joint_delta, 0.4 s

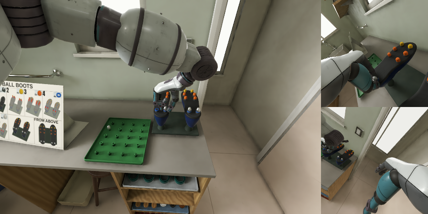R joints 105 82 -18 124 -84 109 -142, 469 -433 469, 0 0 -100, 100 0 0, 119, tips 21 -14 152, 30 130 154, 6 130 155. L joints 147 14 -115 99 94 -103 152, 708 7 173, 1 2 -100, -26 -97 -2, 5, tips 22 -39 153, 24 -74 155, 9 -54 93. Torso joints 369. Base. Head 3 36. Camera 243 5 514, 81 4 -59, 5 -100 0

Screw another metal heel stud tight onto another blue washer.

R502497499500499502501500t500500500i500500500 L525563490607349628271495t502477493i503520491m500501494 B500500500
